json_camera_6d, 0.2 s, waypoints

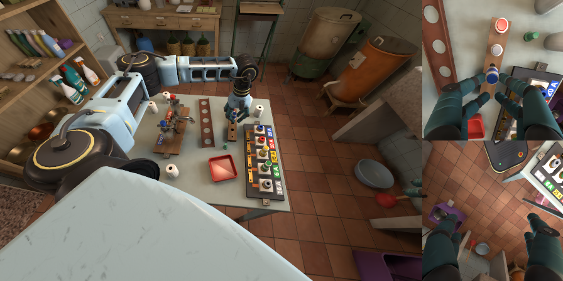R 455 142 256, 0 54 84, -54 -70 46, 112, tips 19 -66 131, 19 66 131, -19 66 131, -19 -66 131. L 107 -102 622, 0 55 84, 100 -8 5, 17, tips 18 16 131, 19 -17 131, -19 -12 129, -19 11 129. Base. Head 35 57. Camera 547, 0 -54 -84
{"right": {"position": [0.455, 0.142, 0.256], "rotation": [-0.840, 0.457, -0.294, -0.543, -0.704, 0.458], "gripper": 0.112, "thumb": [0.019, -0.066, 0.131], "index": [0.019, 0.066, 0.131], "middle": [-0.019, 0.066, 0.131], "ring": [-0.019, -0.066, 0.131]}, "left": {"position": [0.107, -0.102, 0.622], "rotation": [-0.088, -0.835, 0.544, 0.996, -0.075, 0.046], "gripper": 0.017, "thumb": [0.018, 0.016, 0.131], "index": [0.019, -0.017, 0.131], "middle": [-0.019, -0.012, 0.129], "ring": [-0.019, 0.011, 0.129]}, "base": [0.000, 0.000, 0.000], "head": [0.610, 0.995]}

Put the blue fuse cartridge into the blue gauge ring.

{"right": {"position": [0.455, 0.142, 0.256], "rotation": [-0.840, 0.456, -0.295, -0.543, -0.704, 0.458], "gripper": 0.112, "thumb": [0.019, -0.066, 0.131], "index": [0.019, 0.066, 0.131], "middle": [-0.019, 0.066, 0.131], "ring": [-0.019, -0.066, 0.131]}, "left": {"position": [0.110, -0.102, 0.620], "rotation": [-0.088, -0.834, 0.544, 0.996, -0.075, 0.047], "gripper": 0.001, "thumb": [0.018, 0.011, 0.129], "index": [0.019, -0.011, 0.129], "middle": [-0.019, -0.013, 0.129], "ring": [-0.019, 0.012, 0.129]}, "base": [0.000, 0.000, 0.000], "head": [0.610, 0.995]}
